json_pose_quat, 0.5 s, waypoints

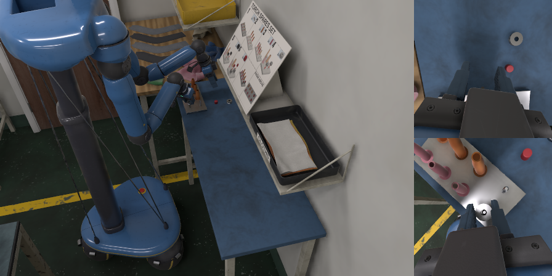R 422 110 61, 36 36 -86, 71 -70 0, 29. L 587 178 85, 32 -11 -94, -34 -94 0, 46. Base. Camera 18 -1366 1196, 23 70 -68, 94 -35 -4
{"right": {"position": [0.422, 0.110, 0.061], "rotation": [0.102, -0.891, -0.371, -0.242], "gripper": 0.029}, "left": {"position": [0.587, 0.178, 0.085], "rotation": [0.028, 0.971, -0.171, 0.167], "gripper": 0.046}, "base": [0.000, 0.000, 0.000]}

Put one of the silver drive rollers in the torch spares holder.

{"right": {"position": [0.422, 0.109, 0.050], "gripper": 0.024}}
